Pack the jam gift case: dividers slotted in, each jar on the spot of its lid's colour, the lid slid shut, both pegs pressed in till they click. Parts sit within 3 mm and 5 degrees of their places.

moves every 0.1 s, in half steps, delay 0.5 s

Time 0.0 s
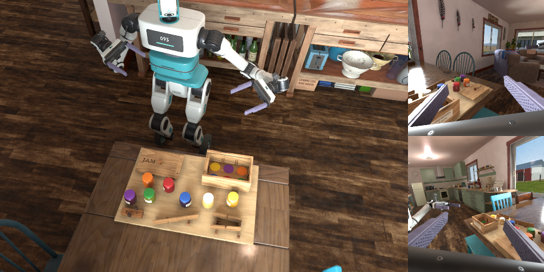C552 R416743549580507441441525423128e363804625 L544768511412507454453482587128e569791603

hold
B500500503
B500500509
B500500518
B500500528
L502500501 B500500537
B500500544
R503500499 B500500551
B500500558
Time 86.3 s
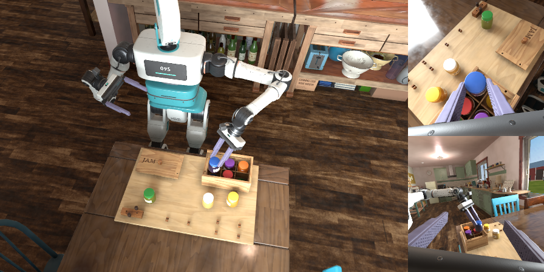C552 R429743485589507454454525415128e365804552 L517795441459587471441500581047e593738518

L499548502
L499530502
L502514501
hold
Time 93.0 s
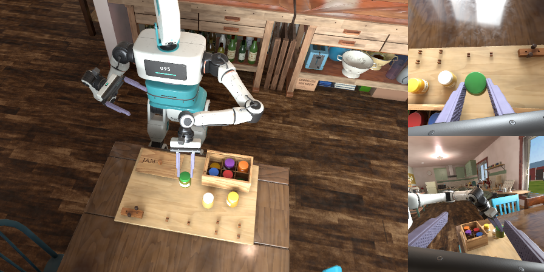C552 R429743485589507454454525415128e365804552 L483796422498586450400500502047e556745475

L608484524501470498500
L607486521501470498500
L605490521500470500500
L599502520500472500500
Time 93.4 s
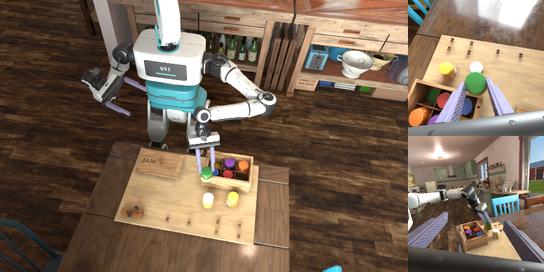C552 R429743485589507454454525415128e365804552 L510793427511587451403499477047e571742485

L587514519501476498500
L557522513501484498500
L527526507501492498500
L508516501
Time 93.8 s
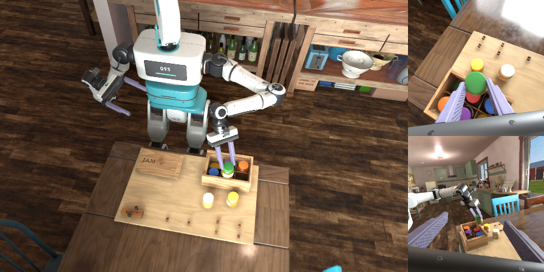C552 R429743485589507454454525415128e365805552 L534790432522587455410499456047e582740498

L500504500
hold
hold
L500518500
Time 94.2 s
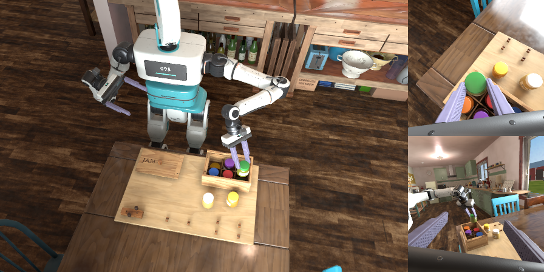C552 R429743485589507454454525415128e365805552 L549793435528587459418500443047e589740509

L500540500
L500560500e500506500
L500572500e500508500
L498572499497500501500e497512497
L499566502
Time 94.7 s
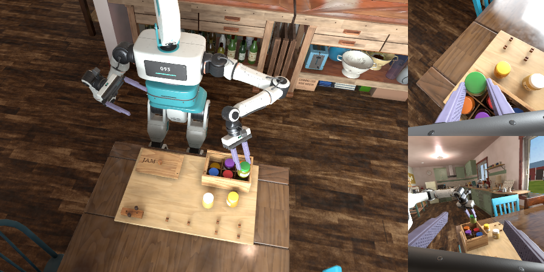C552 R429743485589507454454525415128e365805552 L550795436529587460418500442047e589740509

L499548502
L499530502
L500514500
L500502500
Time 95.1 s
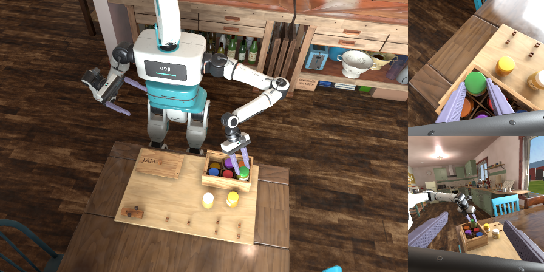C552 R429743485589507454454525415128e365804552 L550807435529587459418500442047e589742509

hold
hold
L500502500500500500510
L500502500502500501507
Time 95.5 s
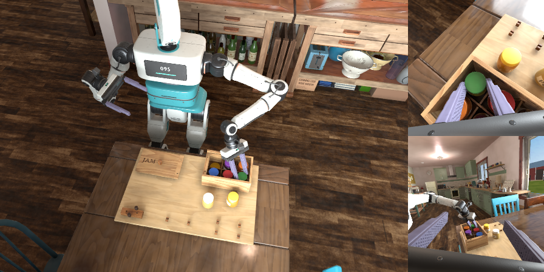C552 R429743485589507454454525415128e365804552 L550819436529587459419499442047e588744509

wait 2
L499504502500500500500
hold
L500490500
L501472498
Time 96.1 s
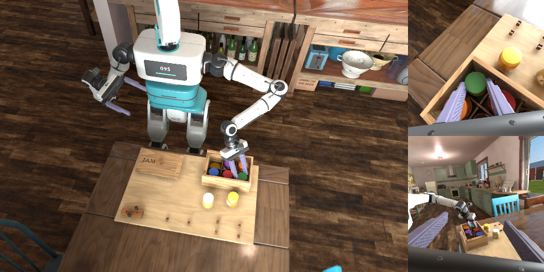C552 R429743485589507454454525415128e365804552 L550819436529587459419500442047e588745508

L500458500
L498450499
L497454491505500504500
L492468474512498508500
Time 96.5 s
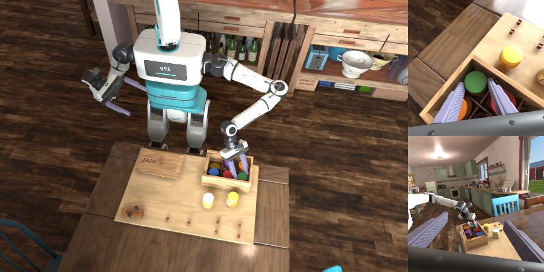C552 R429743485589507454454525415128e365804552 L550820436529587459419500442054e588745508

L486482455519498513516
L479492442524500517500
L475498435527500520500
L474502432528500522500
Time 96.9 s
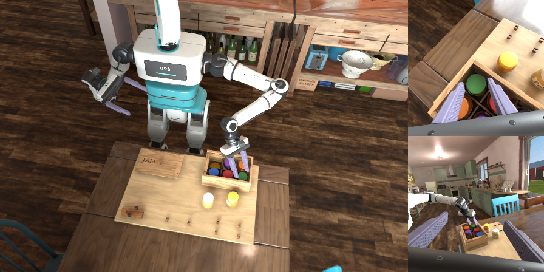C552 R429743485589507454454525415128e365804552 L550813436529587459418500442054e589743509

L475506435529500520500
L478510440525500519500
L484514453520500515500
L492520468511500510500
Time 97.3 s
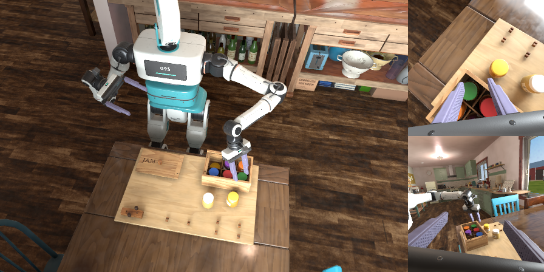C552 R429743485589507454454525415128e365804552 L547806427521594472419500441055e584743501

L498518482505500504500
hold
L501502498
hold
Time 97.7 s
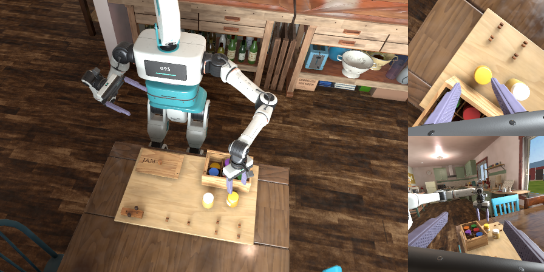C552 R429743485589507454454525415128e365804552 L541807413505600494419500442070e570744485

hold
L503512499
L503526499
L500538500
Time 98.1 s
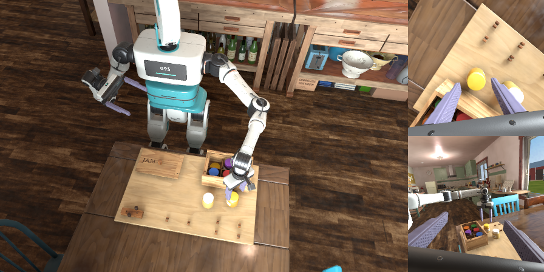C552 R429743485589507454454525415128e365804552 L539811408500600500418500442070e563745479

L500540500
L500536500
L501526498
L502514501
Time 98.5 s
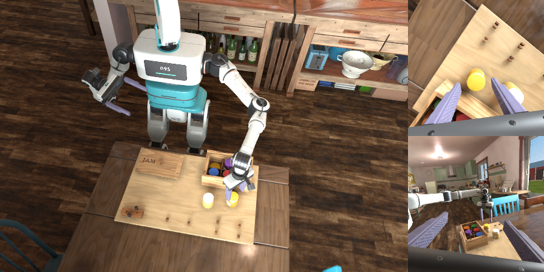C552 R429743485589507454454525415128e365804552 L540811408500600500419500442070e563745480

hold
L500500500
L501500498500500500460
L501500498500500500460
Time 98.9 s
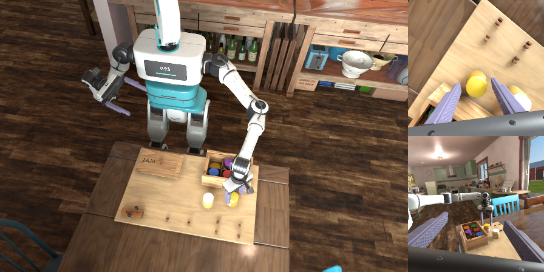C552 R429743485589507454454525415128e365804552 L539820408500600500419500442070e562749480

L500500500500500500460
hold
L500500500500500500460
L500500500500500500490
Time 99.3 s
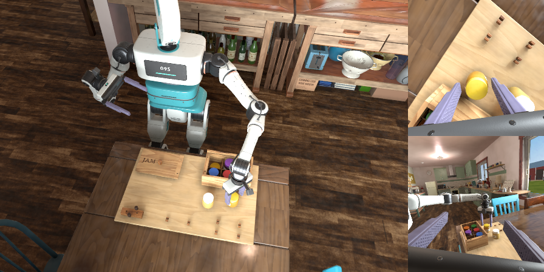C552 R429743485589507454454525415128e365804552 L540822408500600500419500442070e562749480

L500496500500500500490
L500484500500500500490
L500464500
L500440500
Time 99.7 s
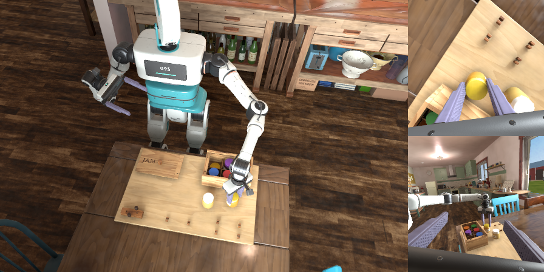C552 R429743485589507454454525415128e365804552 L540822408500600500419500442047e562749480

L500422500
L496416505
L494420513
L487438533e523472514
L477460556
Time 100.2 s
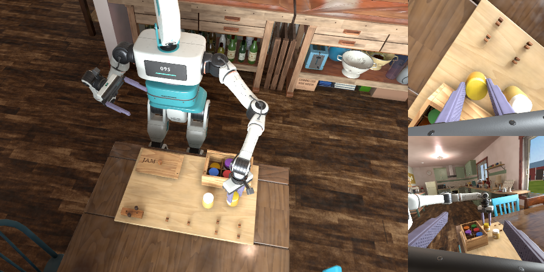C552 R429743485589507454454525415128e365804552 L540818408500600500419500442047e562748480

L471480575
L464490587
L462492593
L460490594
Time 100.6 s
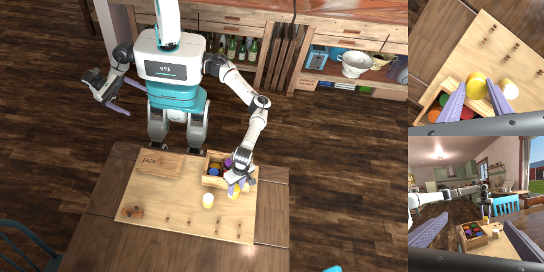C552 R429743485589507454454525415128e365804552 L539801409500600500419500442047e564741480

L460490594
L461492592
L465496585
L469502574
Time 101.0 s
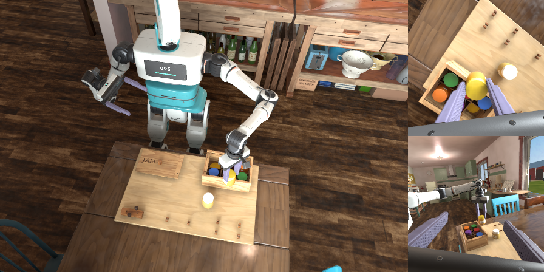C552 R429743485589507454454525415128e365804552 L533795424501600499419500442047e573740487

L479512550
L489518526
L495514509
hold
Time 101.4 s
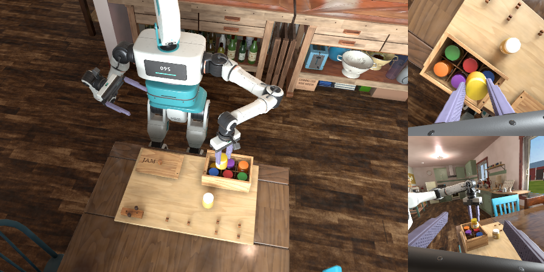C552 R429743485589507454454525415128e365804552 L525793445501600499419500442047e580740494

hold
hold
L500518500
L501540498
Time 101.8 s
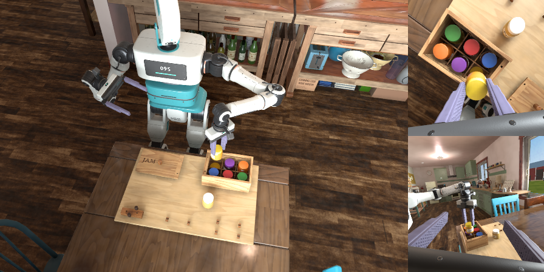C552 R429743485589507454454525415128e365804552 L520795456500600500419500442047e582740497

L501560498
L501572498
L500574500e503514505
L499566502
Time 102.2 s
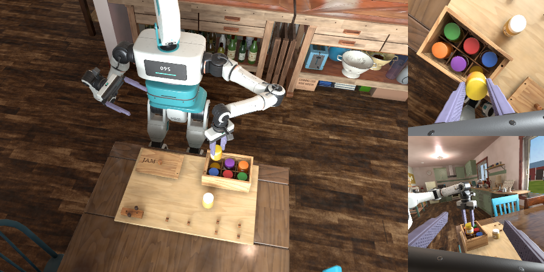C552 R429743485589507454454525415128e365804552 L520796456500600500419500442047e582740497

L500548500
L500530500
L500512500
L500502500
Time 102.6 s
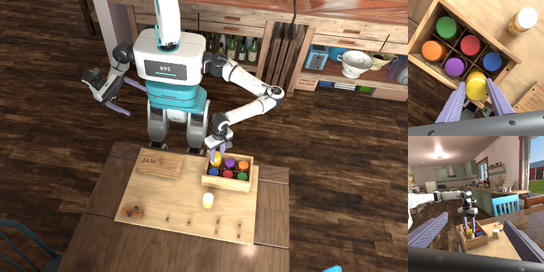C552 R429743485589507454454525415128e365804552 L520810456500600500419500442047e582744498

hold
hold
L500502500500498500510
L500502500500498500507
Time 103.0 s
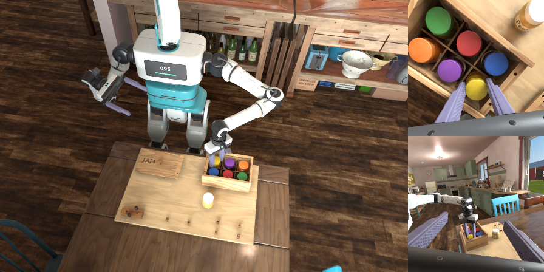C552 R429743485589507454454525415128e365804552 L520820456500600500419500442047e582747498

hold
hold
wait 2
L500490500
L500472500
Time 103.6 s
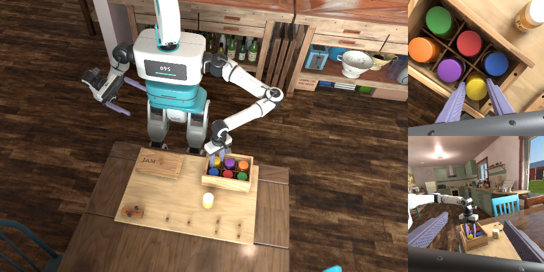C552 R429743485589507454454525415128e365804552 L520820456500600500419500441047e582747498

L496460501500504500500
L489460501498510499500
L480468502496518499494
L472482501495526496500
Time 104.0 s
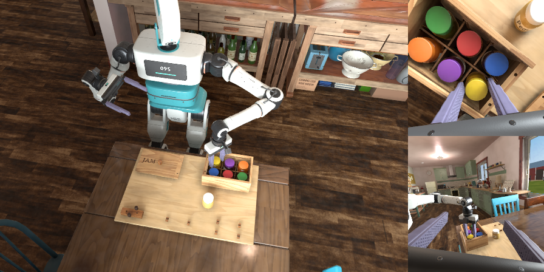C552 R429743485589507454454525415128e365804552 L520820456500600500419500441054e582747498

L464494501493532496500
L460500501492536497500
L459502503492536497500
L459502503492536497500
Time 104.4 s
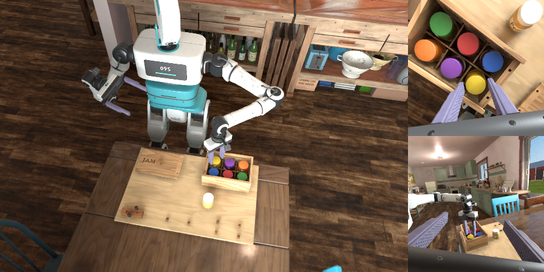C552 R429743485589507454454525415128e365804552 L519813456500600499417500444054e582745498

L457500502492536499500
L457502502492538499500
L460502501490538499500e485496482
L461502504491536501500e487498487
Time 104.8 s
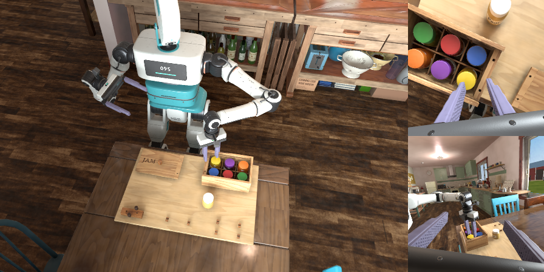C552 R429743485589507454454525415128e365804552 L511810456502600494406500465048e578746493

L459500503491536501500e487502487
L459502503491536501500
L457502502492536504500
L460502501492536504500
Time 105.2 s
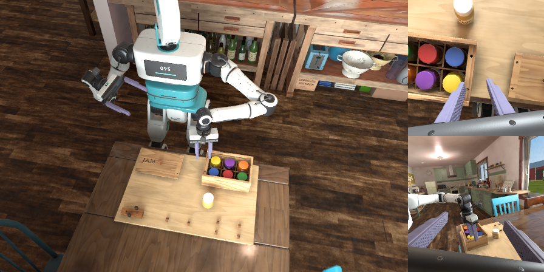C552 R429743485589507454454525415128e365804552 L503811457501599488401500489048e573747488

L461502504492536504500
L459502503492536504500
L460502501492536506500
L459502503492538506500
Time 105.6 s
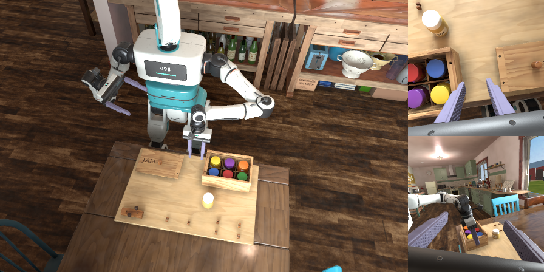C552 R429743485589507454454525415128e365805552 L493811458496598480402500521048e569747485

L459500503494538506500
L459502503494536506500
L460502501494536506500
L459502503496536507500
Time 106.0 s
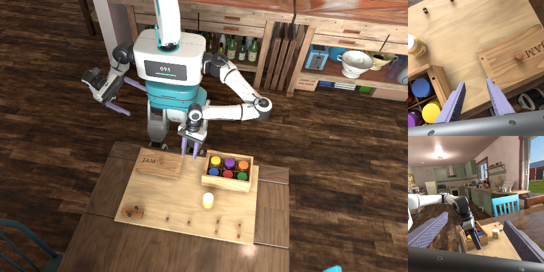C552 R429743485589507454454525415128e365805552 L484811458488597477412500547048e567748483

L457500502496536507500
L460500501495536509500e493498496
L460502501495536509500
L460502501495536509500
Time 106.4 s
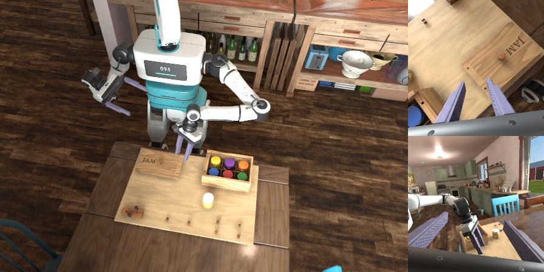C552 R429743485589507454454525415128e365805552 L475812459477595477429500570048e565750482

L459502503497538509500
L460500501499536510500
L460500501499534508500
L463502504497534508500
